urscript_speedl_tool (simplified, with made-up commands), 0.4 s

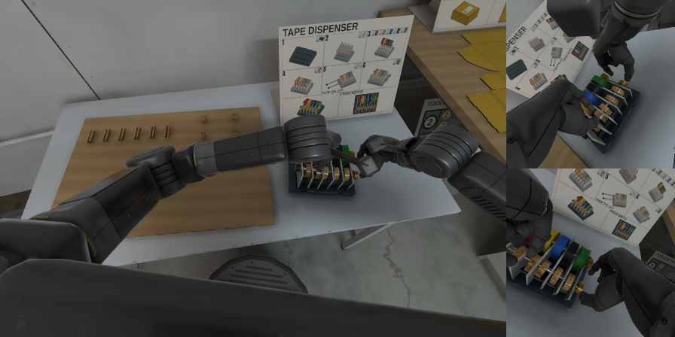R 291 524 309, -15 99 -8, 8 9 99, 21, tips 15 21 124, 15 72 125, 7 43 74, -10 40 66, -21 39 59. L 174 491 295, 9 99 -6, -55 0 -83, 2, tips 15 -35 125, 15 -61 125, 7 -44 74, -10 -40 66, -21 -39 60. Base. Head 7 58. Camera 621, -1 87 50, 100 1 0

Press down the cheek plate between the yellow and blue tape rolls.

right: speedl(in_tool([0.001, 0.000, 0.000, 0.00, 0.00, 0.00]), a=5)
right: rq_move(198)
right: set_thumb([0.000, 0.000, 0.000])
right: set_index([0.000, 0.000, 0.000])
right: set_middle([0.000, 0.000, 0.000])
right: set_ring([0.000, 0.000, 0.000])
right: set_little([0.000, 0.000, 0.000])
left: speedl(in_tool([0.022, -0.006, 0.046, -0.01, -0.19, 0.17]), a=5)
left: rq_move(255)
left: set_thumb([0.000, -0.015, 0.000])
left: set_index([0.003, 0.011, 0.000])
left: set_middle([0.000, 0.000, 0.000])
left: set_ring([0.000, 0.000, 0.000])
left: set_little([0.000, 0.000, 0.000])
set_base([0.000, 0.000, 0.000])
set_head([0.00, 0.00])
